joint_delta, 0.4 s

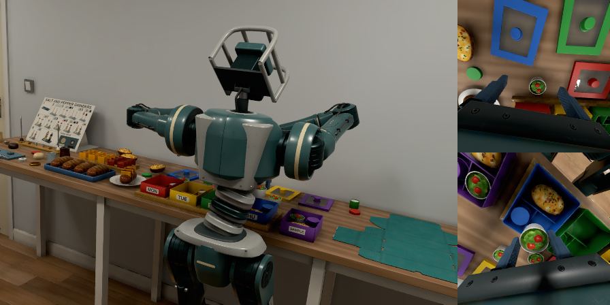R joints 110 15 -109 125 -81 68 56, 285 -13 118, 0 1 -100, -75 66 1, 56. L joints 86 70 -85 92 -91 91 12, 460 422 130, 0 0 -100, -17 -99 0, 102. Torso joints 451. Base. Camera -1125 -451 585, 90 38 -23, 40 -91 10

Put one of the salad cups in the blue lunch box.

R488464495486487494533496
